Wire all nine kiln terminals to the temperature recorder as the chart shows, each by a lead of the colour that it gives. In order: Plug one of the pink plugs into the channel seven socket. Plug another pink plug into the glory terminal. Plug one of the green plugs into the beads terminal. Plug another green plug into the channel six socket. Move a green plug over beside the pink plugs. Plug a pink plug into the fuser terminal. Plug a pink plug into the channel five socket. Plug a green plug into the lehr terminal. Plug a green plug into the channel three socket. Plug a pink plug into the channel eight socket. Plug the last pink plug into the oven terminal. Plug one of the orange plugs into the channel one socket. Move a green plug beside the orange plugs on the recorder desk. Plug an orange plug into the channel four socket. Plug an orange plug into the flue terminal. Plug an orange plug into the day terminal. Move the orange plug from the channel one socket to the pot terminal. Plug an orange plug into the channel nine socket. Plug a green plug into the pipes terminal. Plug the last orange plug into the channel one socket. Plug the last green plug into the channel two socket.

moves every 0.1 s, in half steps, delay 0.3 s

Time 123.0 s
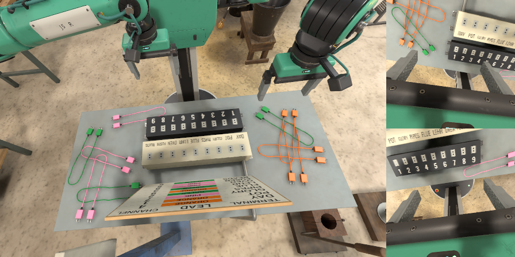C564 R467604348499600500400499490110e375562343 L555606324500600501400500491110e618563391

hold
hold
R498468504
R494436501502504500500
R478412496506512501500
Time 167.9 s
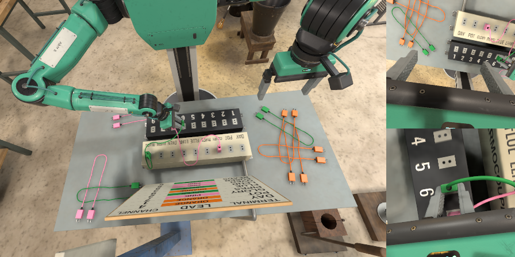C564 R476691349551586504507500400024e360615348 L555605324500600501400500491110e618562391

R498500502
R498498502
hold
hold
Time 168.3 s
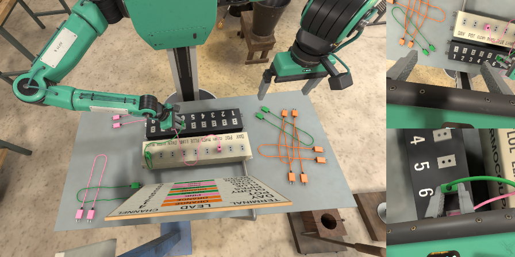C564 R476692349551586504507500400024e360615348 L556606324500600501400500491110e618562391

hold
R498496502500500500514
hold
hold
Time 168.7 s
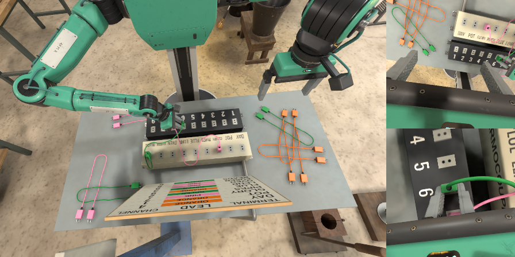C564 R476692349550586504507500400024e360615348 L555606324500600501400500491110e618562391

hold
R498496502
R488476501
R476452498500506502500
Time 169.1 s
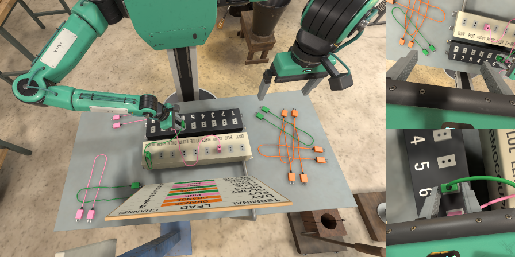C564 R476691349550586504507500400038e360615348 L555605324500600501400500491110e618562391

R466432495501522508500e473458510
R461422490501536514500e475452508
R457420486501544516500e481448506
R459426482504546518500
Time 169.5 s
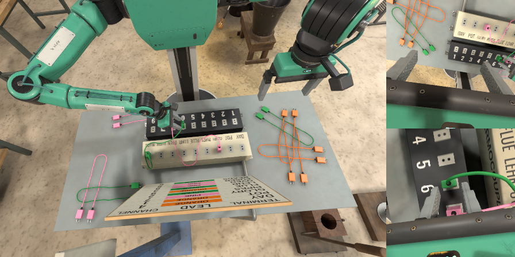C564 R474686348550587503505500400038e357612349 L556606324500600501400500491110e618562391

R460434478506548519500
R462442474506548519500
R461450468509548517500
R461456462511548515500
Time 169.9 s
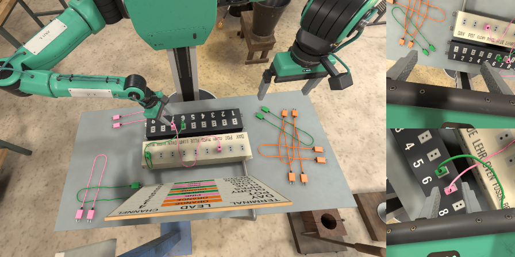C564 R464669345538592490474501404038e352600350 L555605324500600501400500491110e618562391

R459464460513548515500
R460474458513548515500e504472496
R460480458513548513500e506476497
R462484458515546511500e502484498
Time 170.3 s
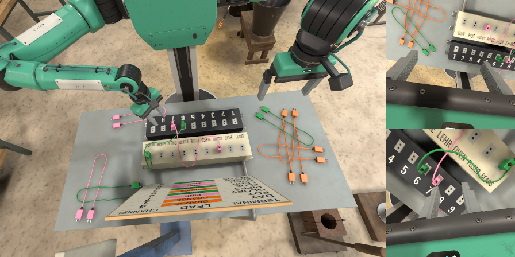C564 R456658337521597485440501420038e352592350 L555606324500600501400500491110e618562391

R462488458515546509500
R462490458517548510500
R463490461517548508500
R465494461518548506500
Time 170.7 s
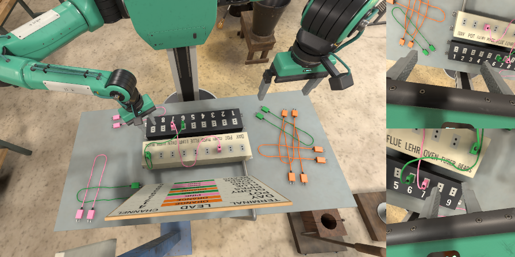C564 R447653328506599491415501447038e352587350 L555605324500600501400500491110e618562391

R465498461518548504500
R465498461518548502500
R465498463518546500500e500500500
R467500461516548497500
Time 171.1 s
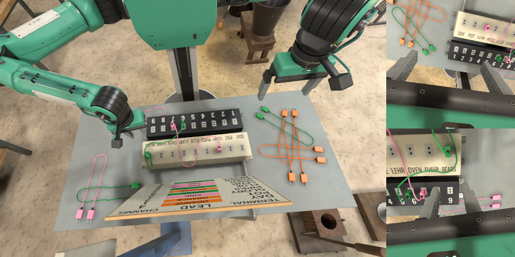C564 R439652318500600504402500482038e353587350 L555606324500600501400500491110e618562391

R470502459516548495500
R468506459516546495500
R468508459517546493500
R470510459517548491500
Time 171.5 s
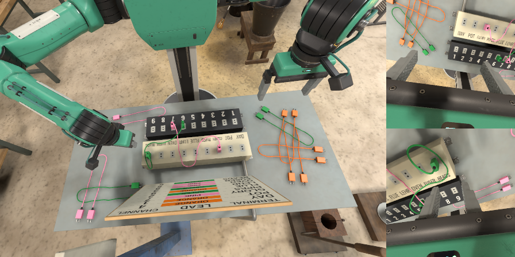C564 R432652309504598518402500520038e352588351 L555606324500600501400500491110e618562391

R470514457515548489500
R472518457513548489500e496518504
R474526457511548487500e498522502
R476536458511548487500e500528500
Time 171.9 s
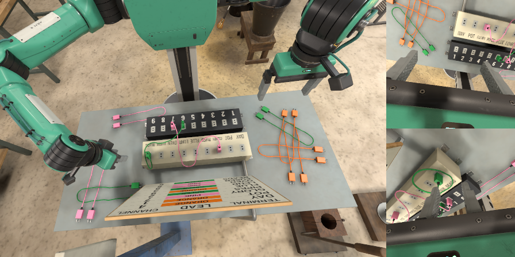C564 R426653300515595527413500550038e351592351 L555606324500600501400500491110e618562391

R483548464509548485500
R491558469507546485500
R496566476506546482500
R504572482504546482500
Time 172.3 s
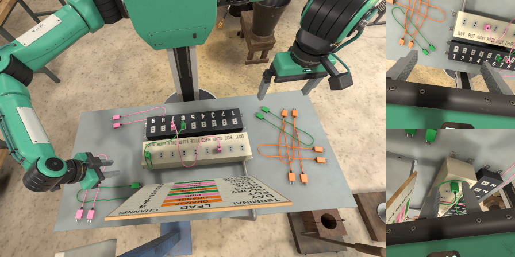C564 R419660289537589527441499581038e349597352 L555606324500600501400500491110e618562391

R507580489503546484500
R513580493501540486500e497544512
R512572497499526490500e503534506
R510558501499512494500
